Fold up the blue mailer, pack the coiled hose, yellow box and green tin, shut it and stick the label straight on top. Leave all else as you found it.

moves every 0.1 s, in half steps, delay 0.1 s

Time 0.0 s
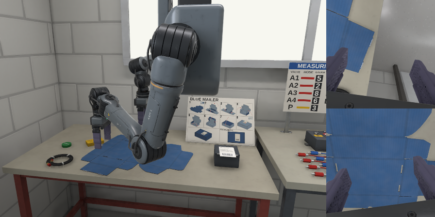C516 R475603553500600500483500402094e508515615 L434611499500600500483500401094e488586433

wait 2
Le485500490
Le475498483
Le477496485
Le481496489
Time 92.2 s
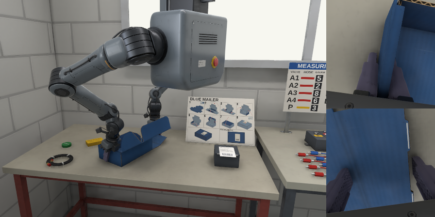C516 R487652611497600496559505580090e540531629 L427652541472593522559499581014e405540481

R493470478500500500496
R492464475
R488466469500500500460
R486474467502500496460
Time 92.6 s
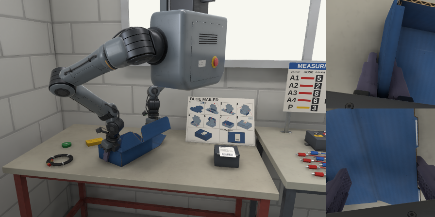C516 R484646607496600496559505580094e539528630 L427652541472593521559499581014e405540481

R488482469506500494460
R492490475506500496460
R501498486502500498463
R505504490
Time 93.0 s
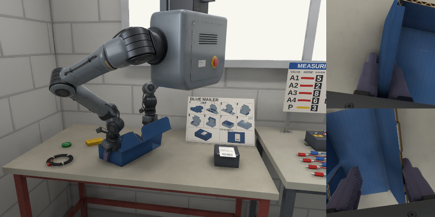C516 R481641603499600500560501580060e534527629 L427652541471593521559500581014e405540481

R504506492498500500462
hold
R506508492
hold
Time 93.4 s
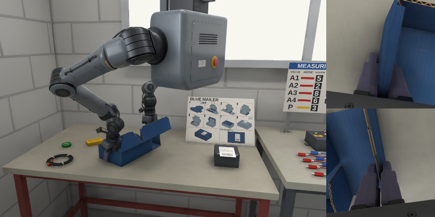C516 R480641603500600501560500580006e534527629 L427652541471593521559500581014e405540481

hold
R503508488
R506510492
R506510492
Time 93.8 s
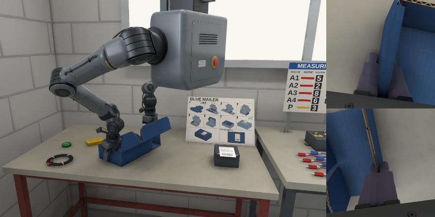C516 R481641604500600502559498580003e534527629 L427652541471593521559500581014e405540481

hold
R505510490498500500500
hold
hold
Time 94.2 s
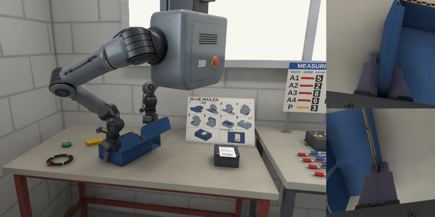C516 R481641604500600501559499580002e534526629 L427652541471593521559499581014e405540481

R497484490e494484502
R489456485
R480442475
R474444460
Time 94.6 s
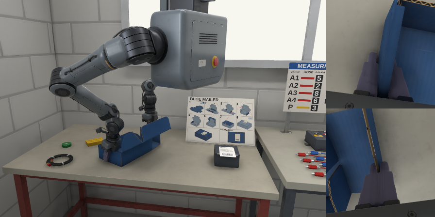C516 R480636604500600502559498581002e533523629 L427652541471593521558499581014e405539481

R467450448
R462460439
R460476439
R463490444494502504526
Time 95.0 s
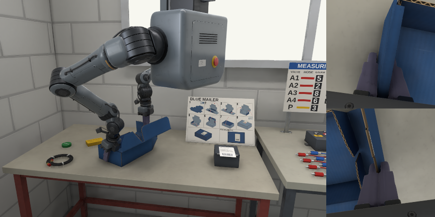C516 R475624596502600503559497581004e527518628 L427652541471593521558499582014e405540481

R476502460
R489508479
hold
hold
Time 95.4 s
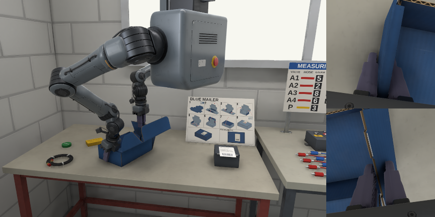C516 R469622589501600501559498581024e521519625 L426652541471593521558499581014e405540481

hold
R508498497
R517478511
R530460528498500502500
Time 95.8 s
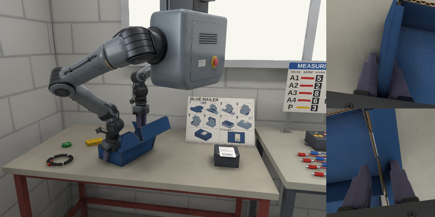C516 R469622589500600500559500580030e522519626 L426652541472593522558499581014e405539481

R547462549492500507500e586464535
R558476564483500511503
R554492558481500511500
R541506543483500511506
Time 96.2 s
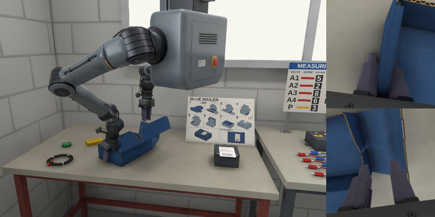C516 R477614600495600494559508580030e540512633 L426652541472593521559499581014e405539481

R538512536485500509500
R538512536487500509513
R534520534487500509500
R532532530488500507507
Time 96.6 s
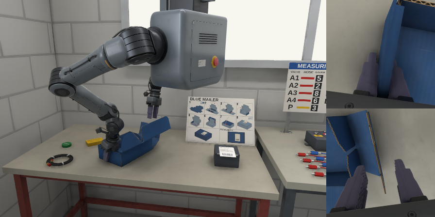C516 R484615609488598484558520579043e558513634 L427652541472593522559499581014e405539481

R530536528487500509500
R529540524485500511518
R519556511481500513500
R504572492475500518500
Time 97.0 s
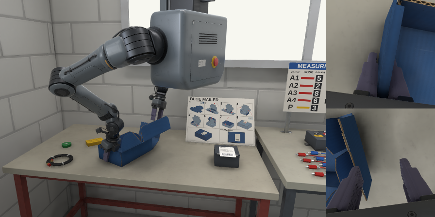C516 R490622617479594473556534576064e567516634 L427652541472593522559499581014e405539481

R479562457471500522500
R456542429471500520500
R449528421473500520500e468542492
R455522423475500518500
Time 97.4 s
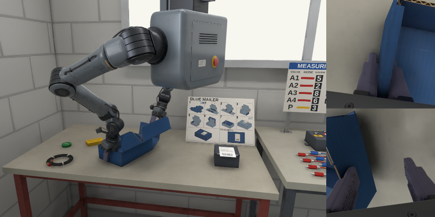C516 R484635610466582454549557566068e564526632 L427652541472593521559499581014e405539481

R462516431479502515500
R466512438485502511496
R469504444496500504500
R473500448504498496490
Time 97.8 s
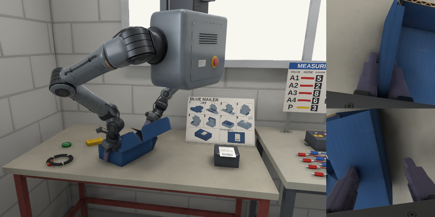C516 R474638596456569442541572556068e559535630 L427652541471593521559500581014e405540481

R475496452513500489500
R477494454519500485485
R479496459521500483500
R482500463523500481500
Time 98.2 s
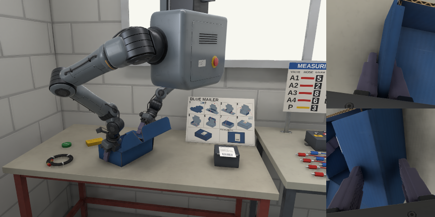C516 R467636586461576448545565562054e553535629 L427652541471593521559500581014e405540481

R494508476525500480500e440488496
R499516484525498480500
R501524486525498480500
R503528488527500480500
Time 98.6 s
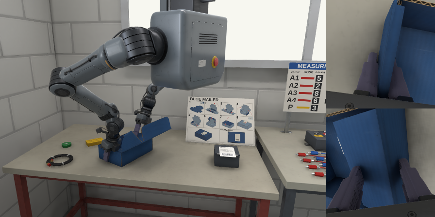C516 R464637583474590466554543573054e540532629 L427652541471593521559500581014e405540481

R503530488527500480500
R505534488527500480492
R507532490527500478500
R506524492527500478490
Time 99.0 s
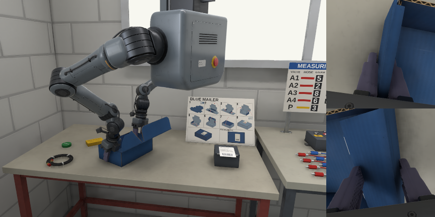C516 R464642583490599487558517580054e525533623 L427652541471593521559500581014e405540481

R506516494517500487500
R506512492
R502512492502500504490
R502512496505500510490
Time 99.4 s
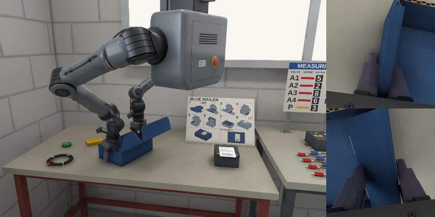C516 R465644584500600501559499581047e515534618 L427652541471593521559500581014e405540481

R498512500511500519490
R496514506515500523490
R491516509518502525490e516504507
R489518517520502527500
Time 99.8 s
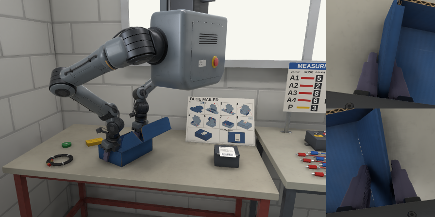C516 R464645586488599509559500581032e519534620 L427652541471593521559500581014e405540481

R487520523520500529500
R488520525520502527500
R495516520513502515500
R505510512506502504475
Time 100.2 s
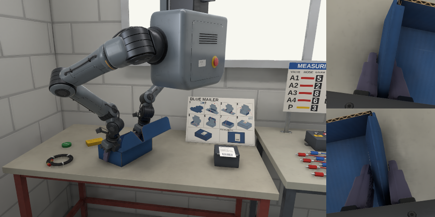C516 R461647590468592522559501581025e523535621 L427652541471593521558499582014e405540481

hold
hold
L507538486
hold
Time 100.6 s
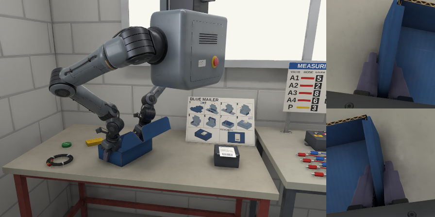C516 R461648591466591524559501581015e524536622 L427652541471593521558499582014e405540481

hold
hold
hold
R510512501502502500506
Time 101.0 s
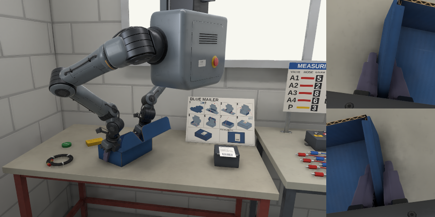C516 R461648591466591524559501581014e524536622 L427652541471593521558499582014e405540481

R516522499
R522530497
R528538494
R532542494500500498506
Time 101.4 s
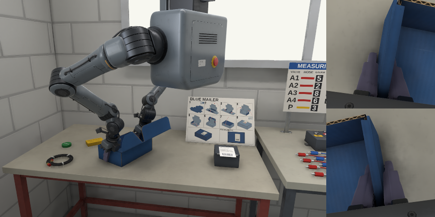C516 R461649591465590525559501580015e524536621 L427652541471593521558499582014e405540481

R535546492
R535544492
R535544492e512528493
hold
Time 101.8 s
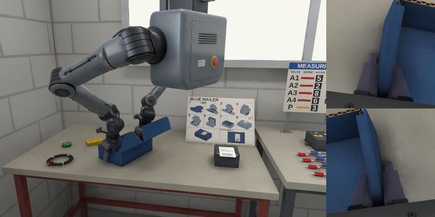C516 R462651591468592522560501580015e524537621 L427652541471593521558500581014e405540481

R534542494
R532540494
hold
R528536496511498509490 L507536488509506515490
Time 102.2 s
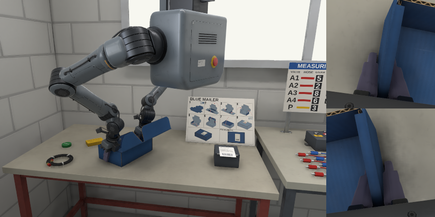C516 R462651591469593521560502580014e525539621 L427652541471593521558500581014e405540481

R508518502 L502520500
R485500509509498509510 L499506512509506513510
R479494511509498511509 L499504514509506513508
hold
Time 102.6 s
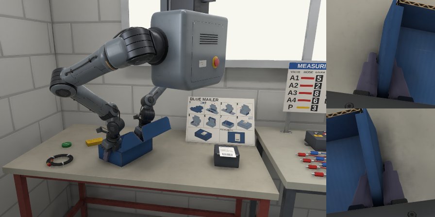C516 R462651591470593523560500580014e525538621 L426651541470593521559501581014e405540481

R488498507505500508500
hold
hold
R502500500 L502504500
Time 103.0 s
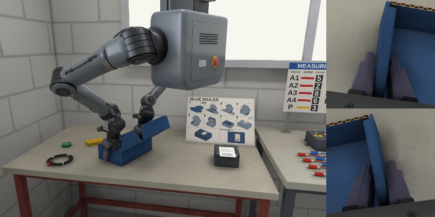C516 R460649592466591524559500581023e524538621 L426650543468592524560500580022e405539482

R502470500 L500470498504500504500
R502436500 L500428498504496504500
R498416502 L498406502e482460493
R500418502 L492410501498504502506
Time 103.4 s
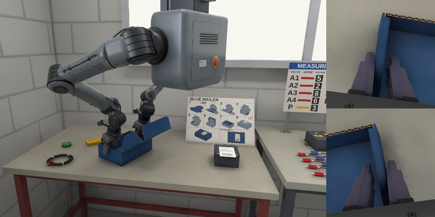C516 R460642592466591525559500581023e526534623 L427642543467591525560500580022e403536480

R500450502 L468430498486526501500
R500486500 L440452494472548498512
L418474495466564496500
L410490496468570496506
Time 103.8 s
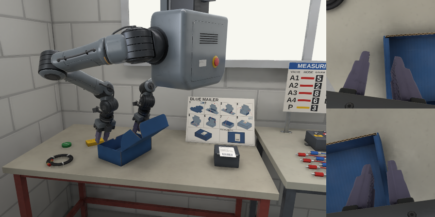C516 R460630592466590525559500581023e527529626 L417625542473594520578509562034e398523477

L408498496470574494500
L408502496473576490506
L408506496475574488500
L410512498477574487506
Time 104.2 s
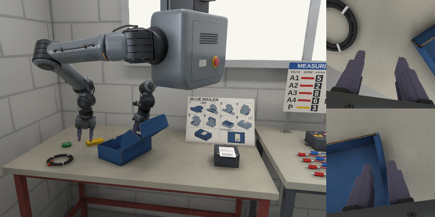C516 R460630592466590525559500581023e527529626 L397625541487599510599512507046e396513475

L422532497483572487500
L436546498487562487500
L464534496493536492500e514530533
L490510499498512498500e504516506
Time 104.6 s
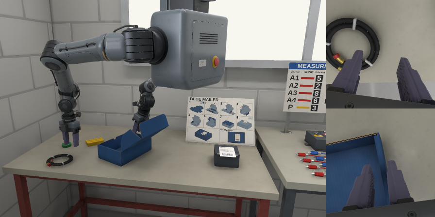C516 R460630592466591525559500580023e527529626 L381632541500600500591500458052e399515484

L498502498
hold
hold
hold
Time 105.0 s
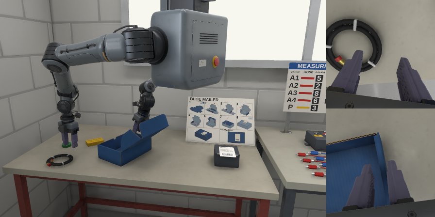C516 R460630592466591525559500581023e527529626 L380632541500600500590500456052e400517485

R498500502
R496500504 L500500502
R494500504
R496500502
hold
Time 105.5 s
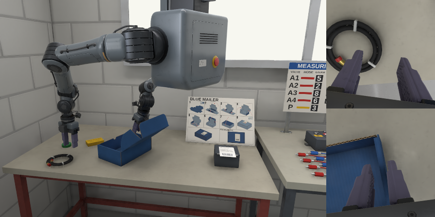C516 R459630593466591525559500580023e527529626 L380632541500600500590500456052e400517485

hold
L491520487500516500500
L482540473500530500500e501528488
L480546465500532500500e499536484
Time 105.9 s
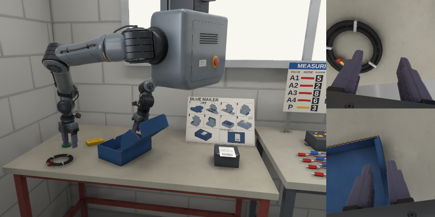C516 R459630593466591525559500580023e527529626 L379634540500600500588500452052e400517485

R500500500 L480546467500530500500e502528492
L483554479500518500500
L491562489500506500500
L498554496e520550505
